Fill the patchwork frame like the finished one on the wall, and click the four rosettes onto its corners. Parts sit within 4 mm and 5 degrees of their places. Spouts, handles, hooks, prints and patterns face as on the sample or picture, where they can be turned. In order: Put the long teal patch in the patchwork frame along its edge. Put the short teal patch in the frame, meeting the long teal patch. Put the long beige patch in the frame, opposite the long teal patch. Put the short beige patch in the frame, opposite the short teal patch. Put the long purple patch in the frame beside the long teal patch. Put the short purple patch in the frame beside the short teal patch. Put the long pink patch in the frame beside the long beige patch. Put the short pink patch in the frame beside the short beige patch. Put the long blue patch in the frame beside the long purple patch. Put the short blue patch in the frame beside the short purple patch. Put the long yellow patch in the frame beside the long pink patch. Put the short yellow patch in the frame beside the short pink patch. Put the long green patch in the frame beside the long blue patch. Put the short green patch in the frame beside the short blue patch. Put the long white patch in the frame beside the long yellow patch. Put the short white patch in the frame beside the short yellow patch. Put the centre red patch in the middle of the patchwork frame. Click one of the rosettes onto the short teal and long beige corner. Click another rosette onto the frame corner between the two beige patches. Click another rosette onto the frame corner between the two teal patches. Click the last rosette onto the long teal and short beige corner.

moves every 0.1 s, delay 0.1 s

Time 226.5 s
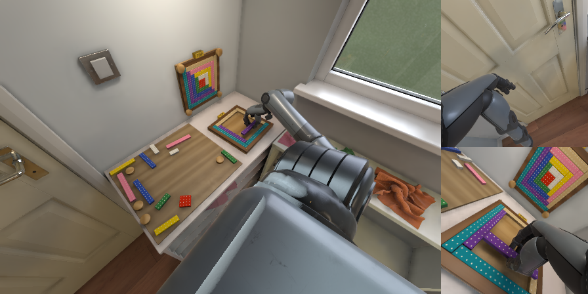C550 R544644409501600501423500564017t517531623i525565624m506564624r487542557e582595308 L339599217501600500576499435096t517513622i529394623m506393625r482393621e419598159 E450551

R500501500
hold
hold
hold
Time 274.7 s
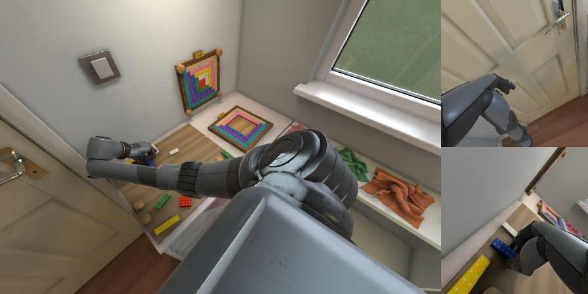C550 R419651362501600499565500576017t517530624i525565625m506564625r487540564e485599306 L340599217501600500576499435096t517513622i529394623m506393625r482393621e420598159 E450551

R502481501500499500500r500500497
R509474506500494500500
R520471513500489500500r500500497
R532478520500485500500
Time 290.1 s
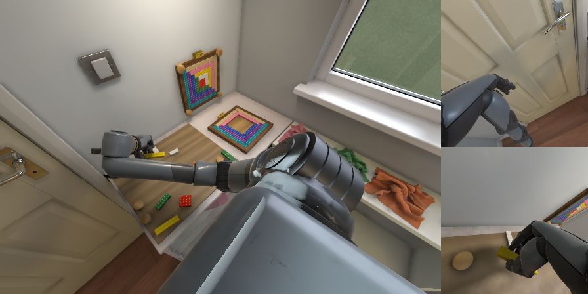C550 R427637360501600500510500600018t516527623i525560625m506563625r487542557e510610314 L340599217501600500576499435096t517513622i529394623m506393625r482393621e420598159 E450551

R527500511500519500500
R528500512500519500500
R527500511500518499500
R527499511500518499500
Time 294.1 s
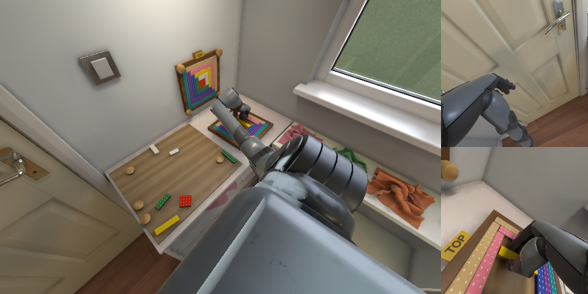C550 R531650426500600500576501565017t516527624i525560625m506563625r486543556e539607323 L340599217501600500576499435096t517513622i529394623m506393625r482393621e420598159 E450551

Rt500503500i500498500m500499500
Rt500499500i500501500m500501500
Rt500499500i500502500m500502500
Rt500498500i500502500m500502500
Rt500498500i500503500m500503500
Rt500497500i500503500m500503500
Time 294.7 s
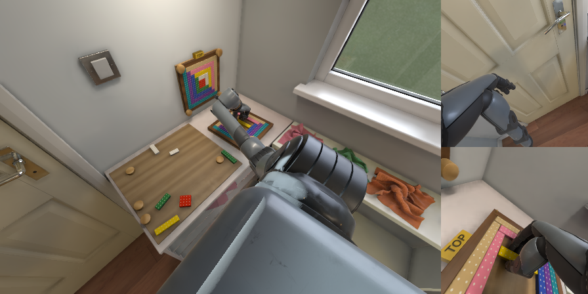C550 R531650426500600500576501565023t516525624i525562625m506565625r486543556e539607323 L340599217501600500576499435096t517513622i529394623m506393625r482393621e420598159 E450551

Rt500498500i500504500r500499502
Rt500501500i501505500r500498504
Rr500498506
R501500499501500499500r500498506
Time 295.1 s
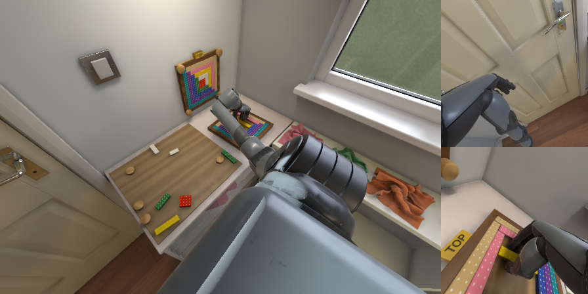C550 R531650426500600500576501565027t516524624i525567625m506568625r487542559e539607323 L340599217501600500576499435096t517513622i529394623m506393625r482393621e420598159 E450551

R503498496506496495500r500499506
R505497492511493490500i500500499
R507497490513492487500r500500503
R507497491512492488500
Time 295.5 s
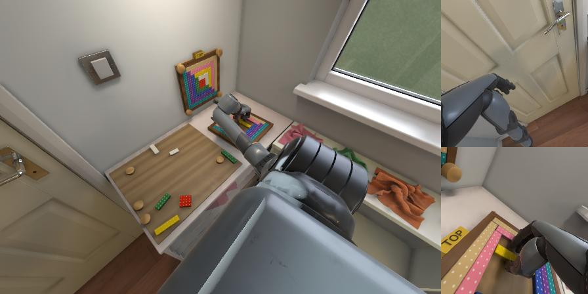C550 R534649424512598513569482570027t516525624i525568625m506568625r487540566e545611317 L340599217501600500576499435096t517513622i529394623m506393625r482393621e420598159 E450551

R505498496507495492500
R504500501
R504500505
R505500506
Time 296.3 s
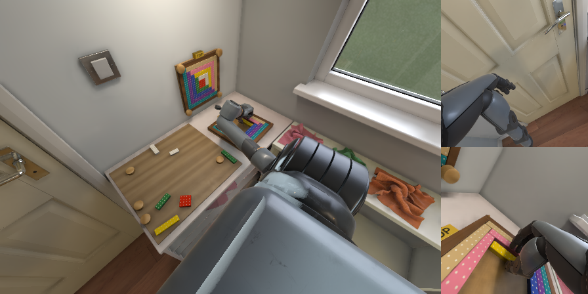C550 R538648427519596520564473571027t516525624i525568624m506568625r487540566e548611316 L340599217501600500576499435096t517513622i529394623m506393625r482393621e420598159 E450551

R505500505
R503500504
R502500502
Rt501501500
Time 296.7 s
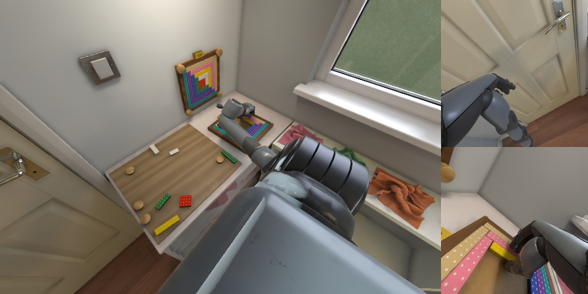C550 R540649429519596520565473571027t516524624i525568624m506568625r487540566e548610317 L340599217501600500576499435096t517513622i529394623m506393625r482393621e420598159 E450551

R498500498
R497500496
R498500497
R499500499
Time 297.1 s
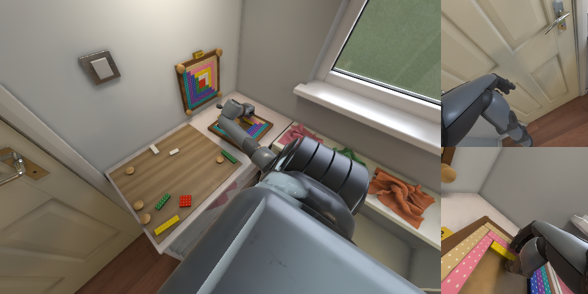C550 R539648428519596520564473571026t517525624i525568624m506568625r487540566e548610316 L340599217501600500576499435096t517513622i529394623m506393625r482393621e420598159 E450551

hold
hold
R499490498500499500500
R497481494500497501500e510500496
R489480480499493501500
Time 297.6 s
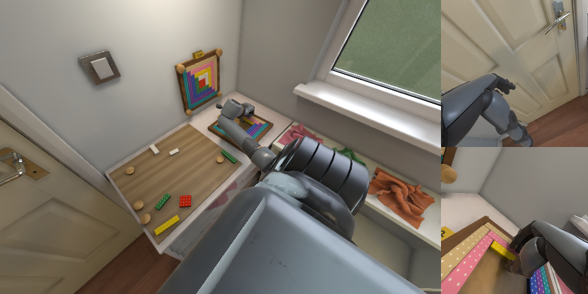C550 R539647427519596520564473572026t517525624i525568624m506568625r487540566e549610316 L340599217501600500576499435096t517513622i529394623m506393625r482393621e420598159 E450551

R480484465498489501500t500499500i500501500m500502500
R475490456498487502500
R473494453497487502500e516508468
R472497452497487501500
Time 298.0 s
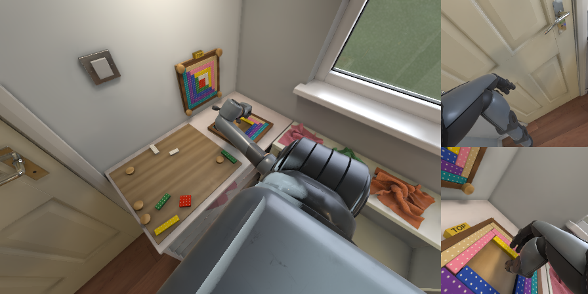C550 R530640412513597521552476582028t517525624i526569624m506569625r487540566e557614303 L340599217501600500576499435096t517513622i529394623m506393625r482393621e420598159 E450551

R472500452497486501500
R472501451497486501500
R472500452497487501500e512501473
R471500452497487501500e512499476
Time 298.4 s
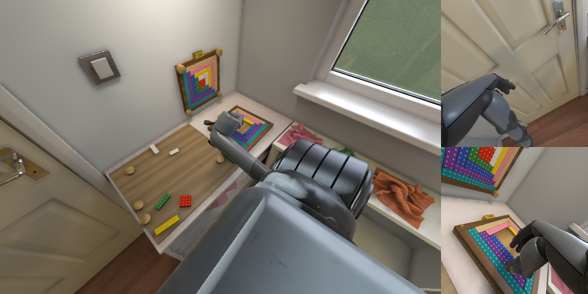C550 R518639394508598519536479591028t517524624i526569624m506570625r487540566e560616292 L340599217501600500576499435096t517513622i529394623m506393625r482393621e420598159 E450551

R471500452496486501500e511499477
R472500452496486501500e509498478
R472500452497486500500e509497480
R471501451497486500500e508497483
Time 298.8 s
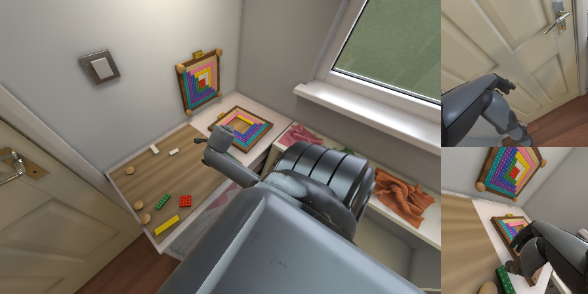C550 R504639371503599516515484598028t517524624i526569624m506570625r487540566e566615280 L340599217501600500576499435096t517513622i529394623m506393625r482393621e420598159 E450551

R472501452497486500500e507497485
R472500452497486500500e505497487
R471500452496487500500e503498490
R471500452496487500500e501499493
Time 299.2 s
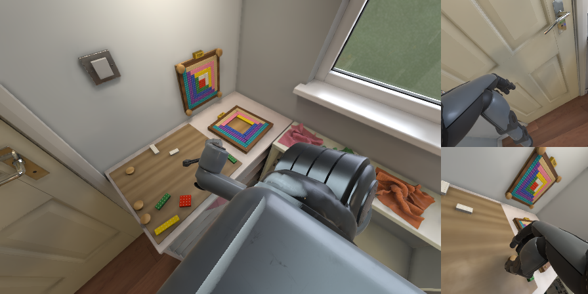C550 R493639353501599513497487599028t517524624i526569624m506570625r487540566e568613275 L340599217501600500576499435096t517513622i529394623m506393625r482393621e420598159 E450551

R471500453497486500500e500500495
R472500453497486500500e498501496
R472500452497486499500e495503498
R471500452497486499500e491504499
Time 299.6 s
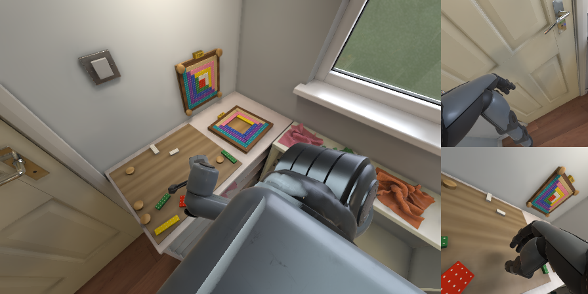C550 R478639329499600508474492596028t517524624i526569624m506570625r487540566e567614273 L340599217501600500576499435096t517513622i529394623m506393625r482393621e420598159 E450551

R471500452497486499500e488505499
R471501453497486499500e486506499
R472501453497487499500e483507498
R473503455497487499500e482507498
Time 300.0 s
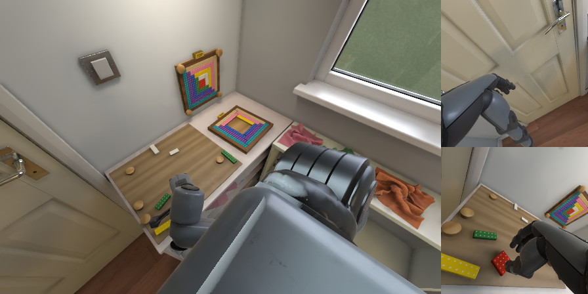C550 R465640308500600504455496589028t517524624i526569624m506570625r487540566e561617272 L340599217501600500576499435096t517513622i529394623m506393625r482393621e420598159 E450551

R475505460497488499500e483506498
R483508471498491499500e489504499
R490510483498494500500
R496508493
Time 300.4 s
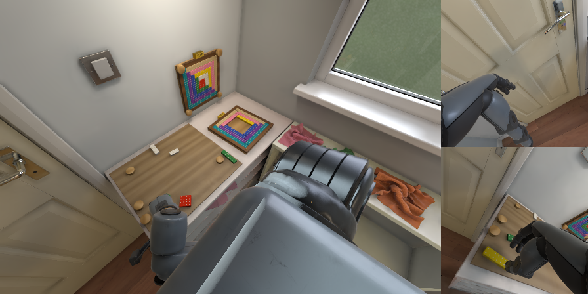C550 R456642293501600502442500581028t517524624i526569624m506570625r487540566e556618272 L340599217501600500576499435096t517513622i529394623m506393625r482393621e420598159 E450551

R499504498
R500502500500500500500
hold
hold
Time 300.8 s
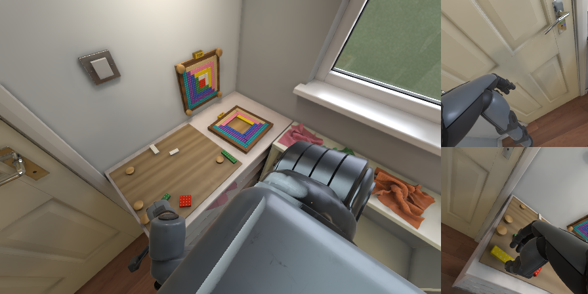C550 R455644292501600501440500580028t517524624i526569624m506570625r487540566e556618272 L340599217501600500576499435096t517513622i529394623m506393625r482393621e420598159 E450551

hold
hold
R501506501
R500512501
R500514500
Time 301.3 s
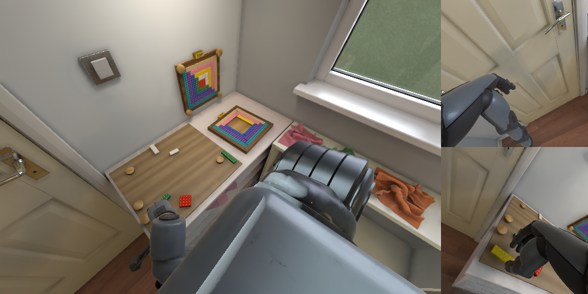C550 R455647293501600501441500580028t517524624i526569624m506570625r487540566e556618272 L340599217501600500576499435096t517513622i529394623m506393625r482393621e420598159 E450551

R500513500
R500510500
R500506500t500504500i500498500m500496500
R500504500t500506500i500496500m500494500
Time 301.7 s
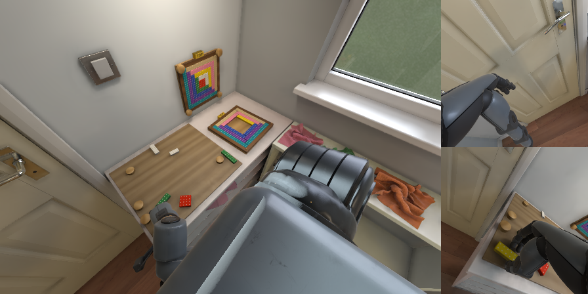C550 R455651292501600501440500580028t517525624i526569624m506569625r487540566e557618272 L340599217501600500576499435096t517513622i529394623m506393625r482393621e420598159 E450551

Rt500506500
Rt500505499i500496500m500494499
Rt500501499i500496500m500499499
Rt500502499i500501500m500499499
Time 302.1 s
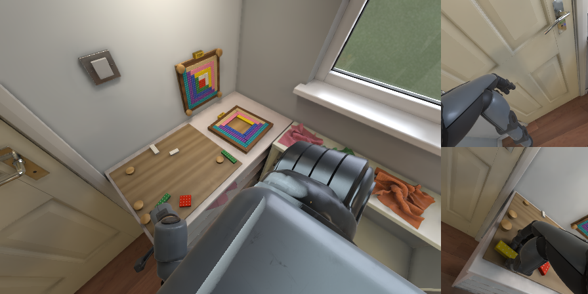C550 R455651292501600501441500580019t517529624i525565625m506564625r487540566e558618272 L340599217501600500576499435096t517513622i529394623m506393625r482393621e420598159 E450551

Rt500506499i500499500m500498499
Rt501510498i500498499m500495499r500500497
Rt501512497i500495498m500494498
R500499500t501510497r500500497
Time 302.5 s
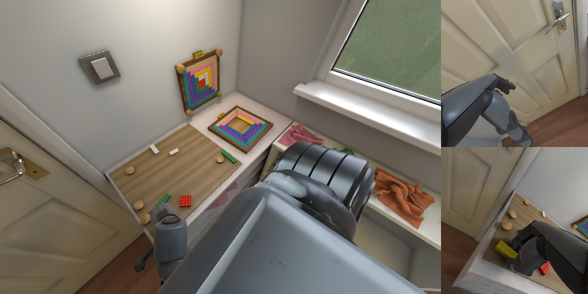C550 R455651292501600501441500580017t517531623i525565624m506564625r487540564e558618272 L340599217501600500576499435096t517513622i529394623m506393625r482393621e420598159 E450551

R501491500r500500497
R501481502r500500497
R504473512500499500500
R508470525500498500500r500500497
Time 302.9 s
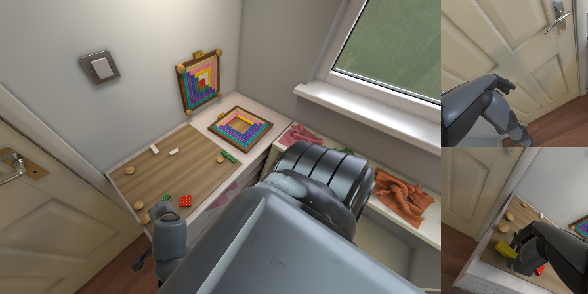C550 R455644295501600501440500580017t517531623i525565624m506564625r487540561e557618272 L340599217501600500576499435096t517513622i529394623m506393625r482393621e420598160 E450551

R514478538500498499500e507498516
R517488547500498499500e513496519
R518494551500497500500r500501498e516494519
R519497551500497500500e518493517
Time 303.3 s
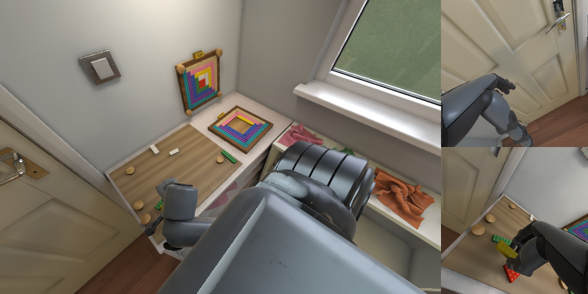C550 R461638310501600501438500578017t517531623i525565624m506564625r487540559e560617277 L340599217501600500576499435096t517513622i529394623m506393625r482393621e420598159 E450551

R520499550501498500500e517492516
R520500550501498500500r500501499e517491516
R521501550500498500500e516491516
R522501550500498500500
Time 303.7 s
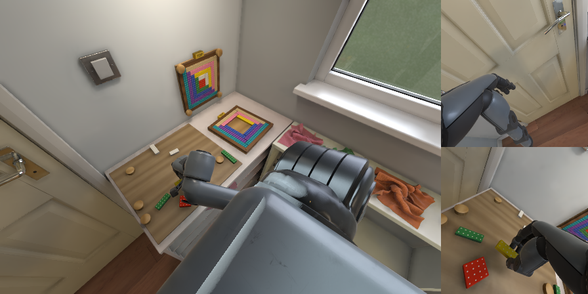C550 R470637332501600501434500575017t517531623i525565624m506564625r487542557e567614285 L340599217501600500576499435096t517513622i529394623m506393625r482393621e420598159 E450551

R523500550501498500500
R524500549501497501500
R524500548500497501500
R525500548500498500500
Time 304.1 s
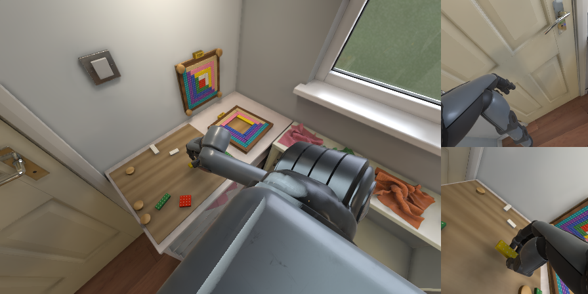C550 R482637356500600501431500572017t517531623i525565624m506564625r487542557e574608293 L340599217501600500576499435096t517513622i529394623m506393625r482393621e420598159 E450551

R526500548501498500500
R527501547501498500500
R529500546500498500500
R530500546500498500500
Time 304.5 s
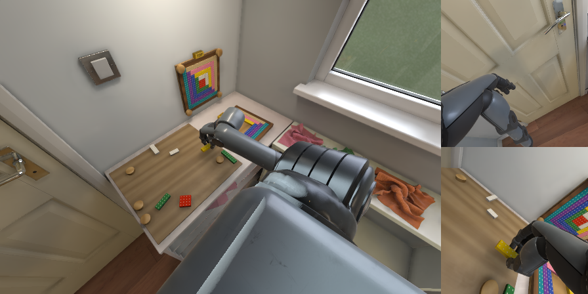C550 R495637377500600501428500570017t517531623i525565624m506564625r487542557e578603301 L340599217501600500576499435096t517513622i529394623m506393625r482393621e420598159 E450551

R530500545501497500500
R530501545501497500500
R531501544500498500500
R532500543500498500500
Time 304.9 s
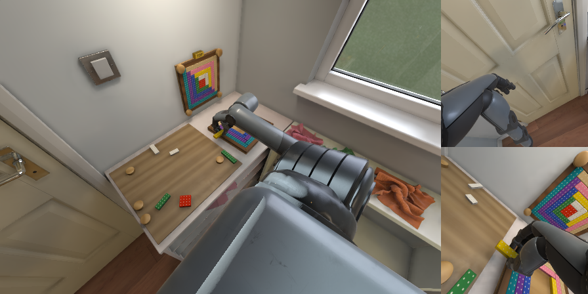C550 R508637396500600501426499567017t517531623i525565624m506564625r487542557e579597309 L340599217501600500576499435096t517513622i529394623m506393625r482393621e420598159 E450551

R533501544500498500500
R532503543501498500500
R530506540501498500500
R527509534500498500500
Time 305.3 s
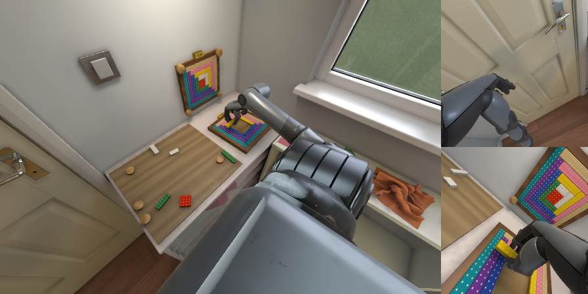C550 R522639414500600501423499564017t517531623i525565624m506564625r487542557e577592318 L340599217501600500576499435096t517513622i529394623m506393625r482393621e420598159 E450551

R517513522500498500500
R507515509
R502511502
R500505500
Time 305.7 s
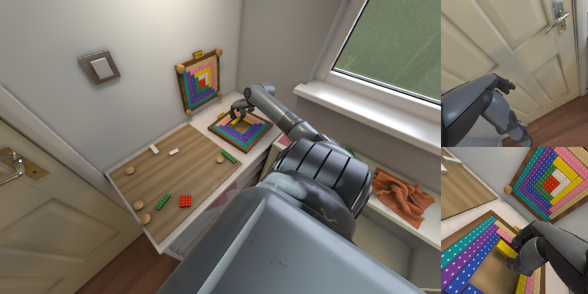C550 R527644420499600501422499563017t517531623i525565624m506564625r487542557e574592322 L340599217501600500576499435096t517513622i529394623m506393625r482393621e420598159 E450551

R500502499
hold
hold
hold
R500503499503499499500
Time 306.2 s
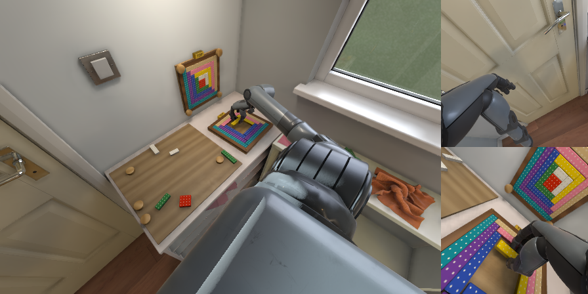C550 R527645420500600501422499563017t517531623i525565624m506564625r487542557e574592322 L340599217501600500576499435096t517513622i529394623m506393625r482393621e420598159 E450551

R501505498504498499500
R501505498
R500504499501500500500
R500505500
